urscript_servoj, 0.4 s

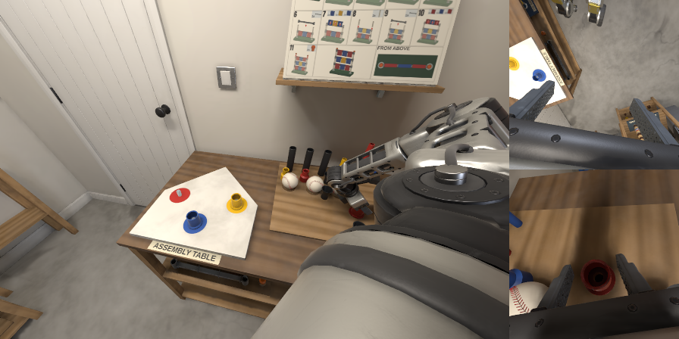R joints 65 93 -119 95 -127 73 154, 121 -643 66, -45 -54 -71, -77 64 0, 62. L joints 160 41 -112 101 -35 107 -122, 292 177 570, 0 0 -100, 0 100 0, 110. Torso joints 484. Base. Head -43 40. Camera 102 -58 587, 56 -52 -64, -68 -73 0
servoj([1.1324, 1.6265, -2.0802, 1.6546, -2.2122, 1.2750, 2.6800]) # right
rq_move(111) # right
servoj([2.7858, 0.7071, -1.9563, 1.7569, -0.6147, 1.8683, -2.1238]) # left
rq_move(0) # left
set_torso([0.484])
set_base([0.000, 0.000, 0.0000])
set_head([-0.7510, 0.6992])

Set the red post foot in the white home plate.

servoj([1.0789, 1.5373, -2.1193, 1.5763, -2.1928, 1.2039, 2.7385]) # right
set_base([0.000, 0.000, 0.0004])
set_head([-0.7495, 0.6989])
